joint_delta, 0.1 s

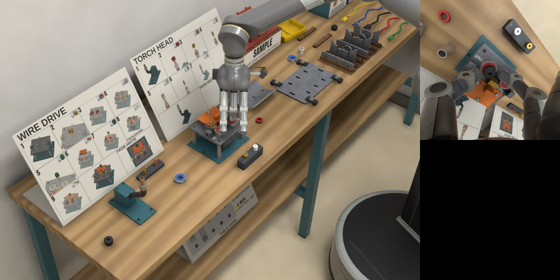R joints 32 52 5 69 -17 70 -110, 676 -309 989, 5 9 -100, 48 87 10, 29, tips 0 -28 176, 30 123 159, 0 25 178, -30 124 157. Torso joints 838. Base. Camera 1447 955 2221, -35 -65 -68, -88 48 0

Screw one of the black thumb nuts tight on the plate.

R526525552462433551261499t500500500i500502499m500500499r500500500 B500500500
